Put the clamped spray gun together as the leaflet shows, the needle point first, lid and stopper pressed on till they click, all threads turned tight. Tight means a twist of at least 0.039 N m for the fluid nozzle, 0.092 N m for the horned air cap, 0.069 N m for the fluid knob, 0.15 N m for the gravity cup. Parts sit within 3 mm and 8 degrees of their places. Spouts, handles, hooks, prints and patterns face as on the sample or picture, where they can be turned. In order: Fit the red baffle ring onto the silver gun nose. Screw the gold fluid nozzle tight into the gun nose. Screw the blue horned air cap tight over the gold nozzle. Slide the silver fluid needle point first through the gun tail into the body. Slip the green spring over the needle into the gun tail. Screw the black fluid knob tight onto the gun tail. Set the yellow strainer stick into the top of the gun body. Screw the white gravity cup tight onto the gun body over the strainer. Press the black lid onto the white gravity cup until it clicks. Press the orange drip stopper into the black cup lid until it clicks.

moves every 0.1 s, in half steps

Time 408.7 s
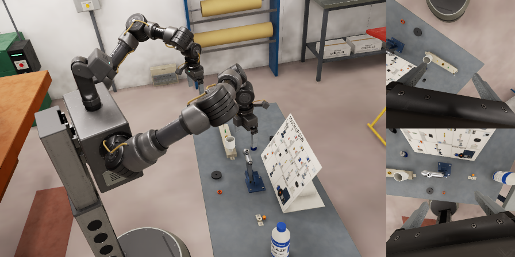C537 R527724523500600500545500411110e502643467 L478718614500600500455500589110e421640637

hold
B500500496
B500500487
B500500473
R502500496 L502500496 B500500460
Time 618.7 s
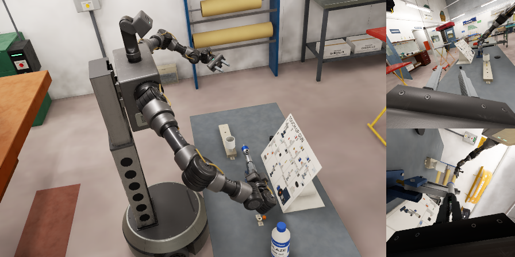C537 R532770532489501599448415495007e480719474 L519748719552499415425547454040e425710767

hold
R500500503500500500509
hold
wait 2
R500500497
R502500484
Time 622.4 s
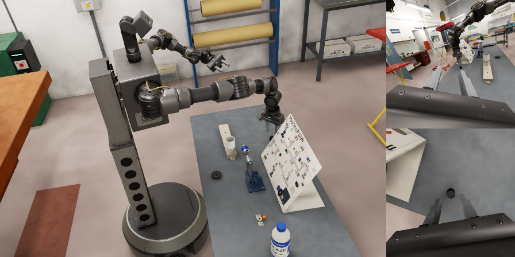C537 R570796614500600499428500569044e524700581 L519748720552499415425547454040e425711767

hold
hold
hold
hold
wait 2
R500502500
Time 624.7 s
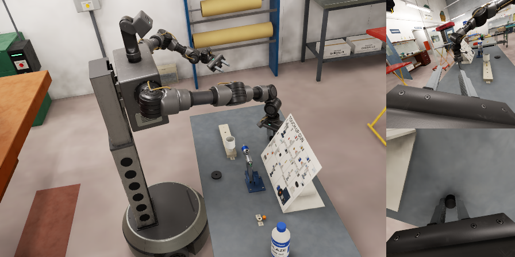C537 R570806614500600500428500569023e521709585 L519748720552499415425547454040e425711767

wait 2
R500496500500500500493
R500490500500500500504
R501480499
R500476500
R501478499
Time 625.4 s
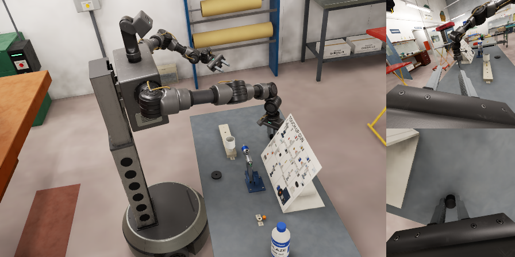C537 R570803614500600500428500569023e523706583 L519748720552499415425547454040e425711767

R499486499
R499492499
hold
hold
hold
R492486497503498500500
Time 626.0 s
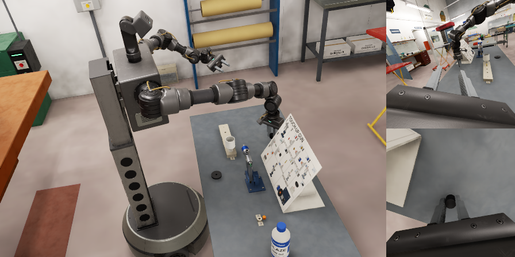C537 R570801614500600500428500569023e523705582 L519748720552499415425547454040e425711767

R480472497507498502500
R466456491516496502500
R452450484523492503500
R447440476532490502500
R447436470538490503500
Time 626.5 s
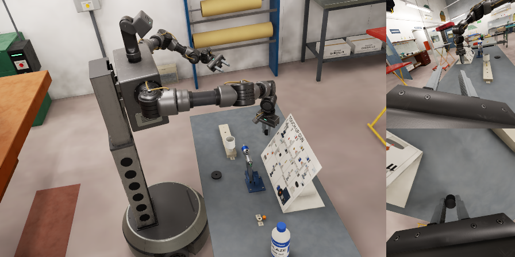C537 R561791612499599514425490565023e529695557 L519748720552499415425547454040e425711767

R452432460541488503500
R456426451541488503500
R464424438541488503500
R472424430541488500500
R481426419541488500500
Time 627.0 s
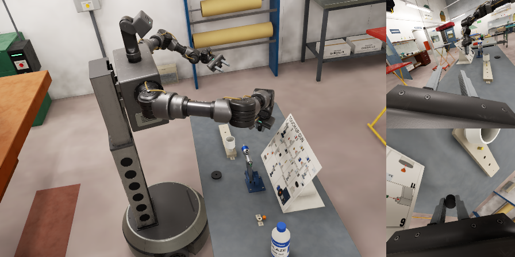C537 R552773599495589546419470550023e523690517 L519748720552499415425547454040e425711767

R487430410541488500500e432494366
R494436404540490498500e426498380
R497444398540490498500e425502395
R499452394540492496500e425508403
R499462391540492496500
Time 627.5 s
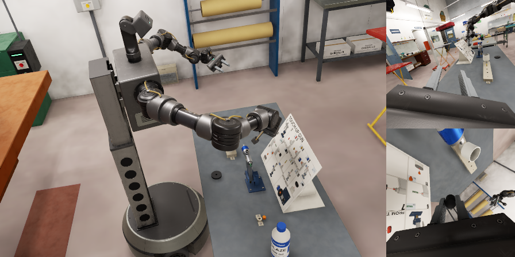C537 R550758575492568572415458530023e505690488 L519748720552499415425547454040e425711766

R498472390540492496500
R496482388540492496500
R491494388540494496500
R483506389541494494500
R476520393541496494500
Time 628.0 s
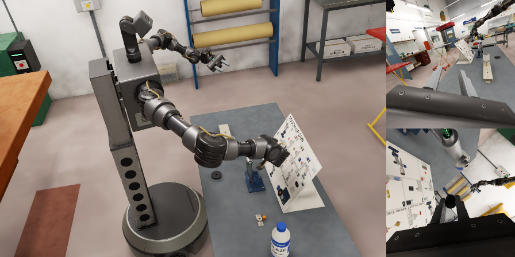C537 R548754547490541591411455510023e491695476 L519748720552499415425547454040e425711767

R472528403540496493500
R467534418537498493500
R465536434534498493500
R462540445530498494500
R459544454527498497500
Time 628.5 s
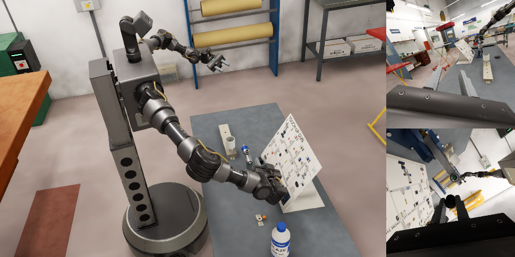C537 R541762528489512599409460495023e484709473 L519748720552499415425547454040e425710767

R459546465523500498500
R464538488517500498500
R473524506510500499500
R485512519
R494502520
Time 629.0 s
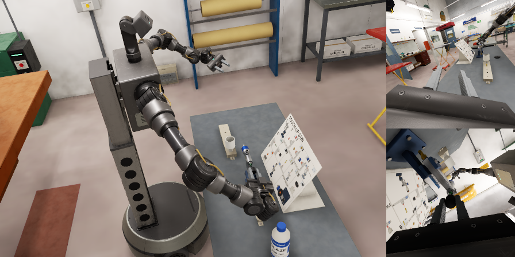C537 R533770525489500599408462490023e480720474 L519748719552499415425547454040e425710767

R498500513
hold
hold
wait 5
R500496503
R501494504
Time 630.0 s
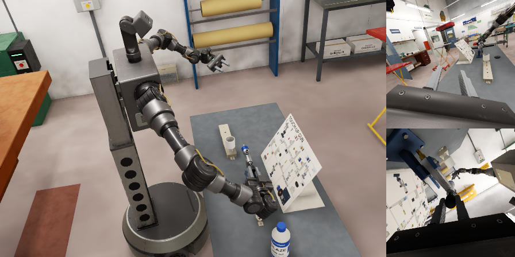C537 R533770527489500599408462490023e480719474 L519748720552499415425547454040e425711767

R501492507
R501494510
R501496510
R500498508
R498500507
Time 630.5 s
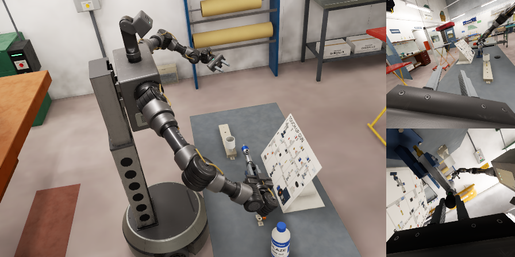C537 R533769529489500599408462490023e480719474 L519748720552499415425547454040e425711767

R498500507
R500500506
hold
R500500503
R499500501
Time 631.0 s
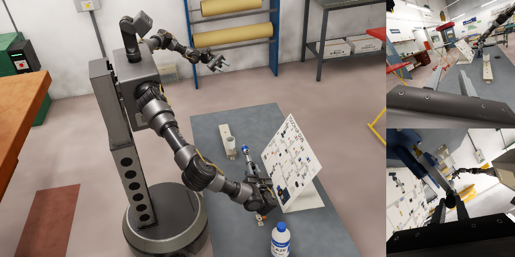C537 R533769530489500599408462490023e479719474 L519748720552499415425547454040e425711767

R499502499
R497504497
R496506498
R497506500
hold
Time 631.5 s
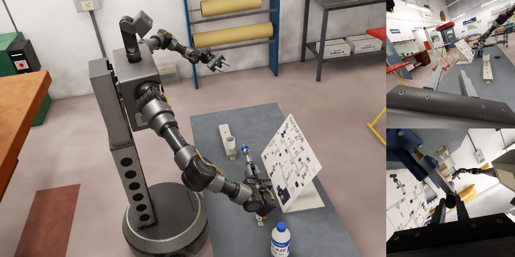C537 R532770530489500599408462490023e479719474 L519748720552499415425547454040e425711767

R499502499
hold
hold
R500500500
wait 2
R498500504
R500500508
R498500510
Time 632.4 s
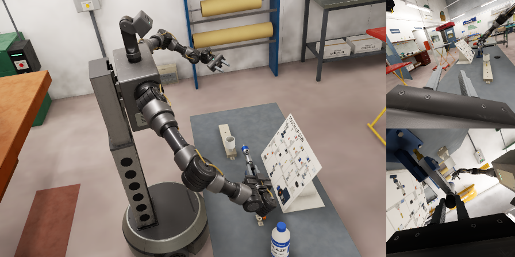C537 R532770530489500599408462490023e479720474 L519748720552499415425547454040e425711767

R498500510
R498500510
R498500510
R498500510
R498500510
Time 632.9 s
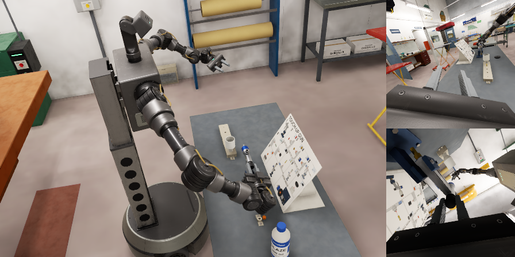C537 R532770533489500599408462490023e479720474 L519748720552499415425547454040e425710767

R500500506
R500500500
hold
hold
hold
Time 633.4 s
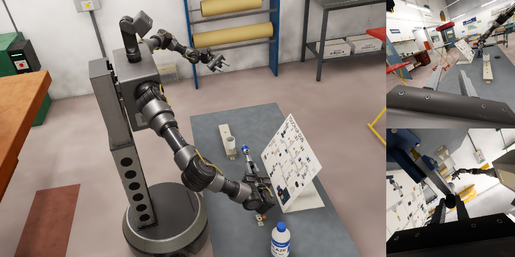C537 R532770533489500599408462490023e479719474 L519748720552499415425547454040e425711767

hold
hold
R500500500496500545500
R500500500490500592500
R500500500487500617500
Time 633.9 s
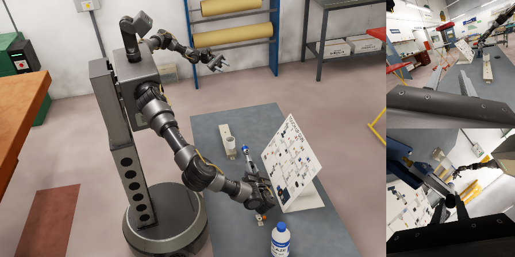C537 R532770533489500599423437491023e480719474 L519748720552499415425547454040e425710767

R500500500487500620500
R500500500487500620500
R500500500487500620500
R500500500487500623500
R500500500488500621500e529502519
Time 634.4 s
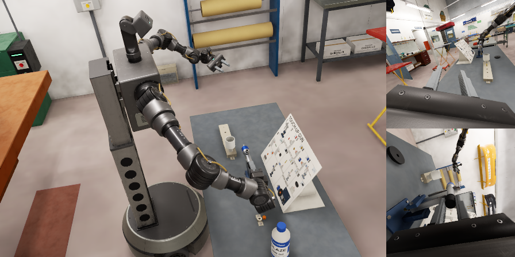C537 R532770533489500599515401502023e483719476 L519748720552499415425547454040e425711767

R500500500487500620500
R500500500487500620500
R500500500487500623500
R500500500488500621500
R500500500487500620500e533498526
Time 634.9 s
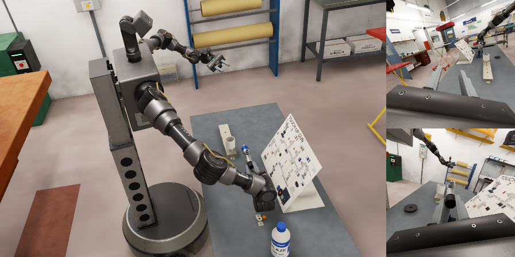C537 R532770533489500599593464510023e491719481 L519748720552499415425547454040e425710766

R500500500487500620500
R500500500485500621500e514500512
R500500500485500621500e501500501
R500500500487500620500e494502497
R500500500487500620500e499500499
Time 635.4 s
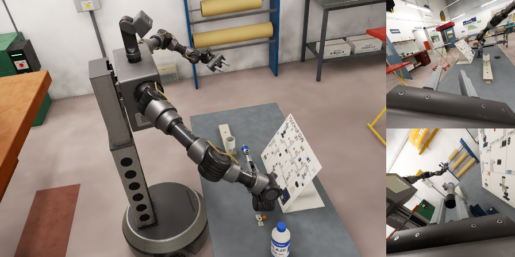C537 R532770533489500599578562509023e494719484 L519748720552499415425547454040e425710767

R500500500487500620500e499500499
R500500500488500621500e501500499
R500500500488500621500e501500499
R500500500488500616500e503500500
R500500500492500576500
